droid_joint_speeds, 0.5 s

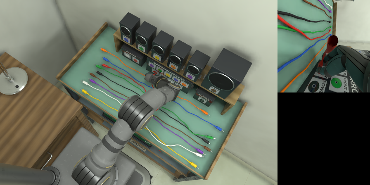R joints 8 49 0 93 -99 -51 -5, 579 75 34, 63 16 -76, -19 98 5, 3, tips 12 26 104, 14 47 105, 6 37 54. Torso joints 588. Base. Camera 111 -148 1062, 32 21 -92, 56 -83 0

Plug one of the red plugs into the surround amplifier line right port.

[0.01, -0.02, 0.01, 0.05, 0.01, 0.00, -0.03, 1.00, 0.001, 0.006, -0.003, 0.001, -0.006, -0.003, 0.000, 0.001, -0.003, 0.000, 0.000, 0.000, 0.000]
